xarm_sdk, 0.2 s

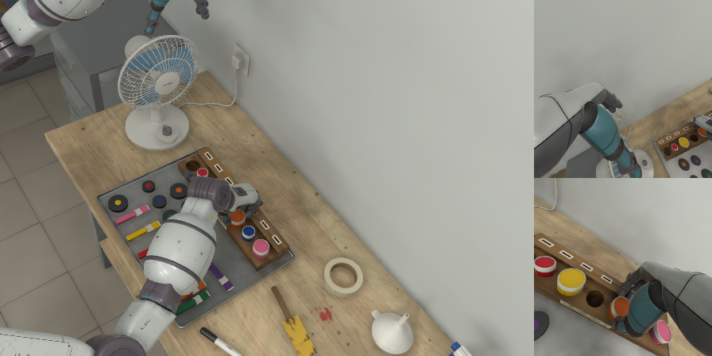R 847 -173 69, 0 1 -100, 100 -2 0, 41, tips 21 28 153, 34 89 154, 9 89 154. L 817 92 581, 0 0 -100, -100 0 0, 119, tips 21 14 152, 30 -130 154, 6 -130 154. Base. Camera 283 -814 1371, 44 43 -79, 79 -60 12
right.set_servo_cartesian([847.0, -172.9, 69.4, 179.7, -0.4, 89.1])
right.set_gripper_position(293)
right.move_thumb(21.3, 28.0, 153.0)
right.move_index(34.1, 89.5, 154.2)
right.move_middle(9.0, 89.4, 153.9)
left.set_servo_cartesian([816.7, 91.9, 580.6, 179.7, -0.1, -90.1])
left.set_gripper_position(850)
left.move_thumb(21.4, 13.5, 151.9)
left.move_index(29.9, -129.6, 153.6)
left.move_middle(5.8, -130.1, 154.5)
base.move(0.0, 0.0, 0.0)

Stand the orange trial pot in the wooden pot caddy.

right.set_gripper_position(306)
right.move_thumb(21.8, 27.5, 153.0)
right.move_index(34.0, 90.6, 154.2)
right.move_middle(9.0, 90.5, 153.9)
left.set_servo_cartesian([816.6, 91.7, 580.9, 179.8, -0.1, -90.1])
